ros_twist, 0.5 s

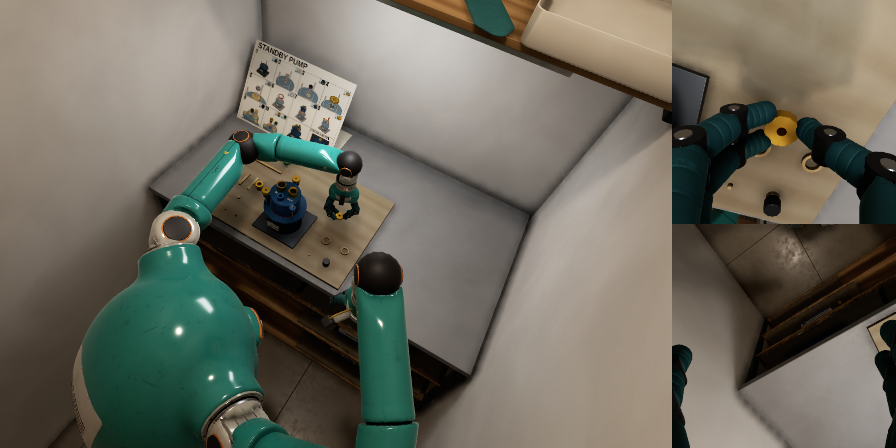R 325 -180 358, 0 0 -100, 0 100 0, 126, tips 0 -75 146, 12 74 147, -12 74 147. L 564 235 88, 1 0 -100, 75 -66 1, 14, tips 0 17 145, 12 -13 146, -12 -16 147. Base. Camera 72 -377 1145, 36 45 -82, 87 -49 11

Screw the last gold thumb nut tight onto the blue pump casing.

right_twist: {linear: {x: 0.000, y: 0.000, z: 0.000}, angular: {x: 0.00, y: 0.00, z: 0.00}}
right_gripper: {position: 0.126}
right_thumb: {thumb_x: 0.000, thumb_y: 0.000, thumb_z: 0.000}
right_index: {index_x: 0.000, index_y: 0.000, index_z: 0.000}
right_middle: {middle_x: 0.000, middle_y: 0.000, middle_z: 0.000}
left_twist: {linear: {x: -0.122, y: 0.034, z: 0.113}, angular: {x: -0.01, y: 0.01, z: 2.01}}
left_gripper: {position: 0.000}
left_thumb: {thumb_x: 0.000, thumb_y: -0.006, thumb_z: -0.004}
left_index: {index_x: 0.000, index_y: 0.004, index_z: -0.001}
left_middle: {middle_x: 0.000, middle_y: 0.003, middle_z: -0.002}
cmd_vel: {linear: {x: 0.000, y: 0.000}, angular: {z: 0.000}}
